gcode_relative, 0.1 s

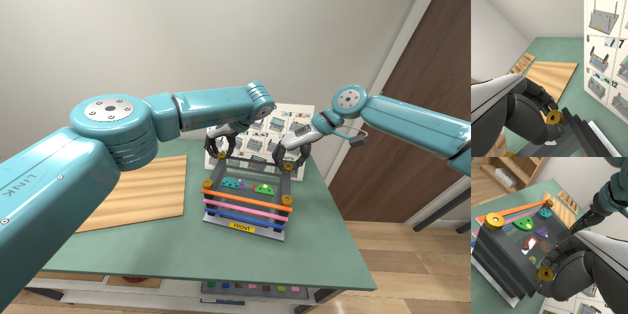R 551 -130 169, 0 0 -100, 3 100 0, 23, tips 15 28 124, 24 65 125, 6 66 125. L 593 83 169, 0 0 -100, -21 -98 0, 23, tips 15 -27 124, 24 -64 125, 6 -65 125. Base. Head 4 39. Camera 172 6 507, 77 6 -63, 7 -100 0

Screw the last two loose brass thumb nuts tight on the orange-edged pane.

T1 G91 G1 X0.0 Y0.0 Z0.0 A0.0 B0.1 C-10.1 S8.3
T2 G91 G1 X-0.5 Y0.2 Z-0.5 A0.0 B0.3 C-9.9 S7.9
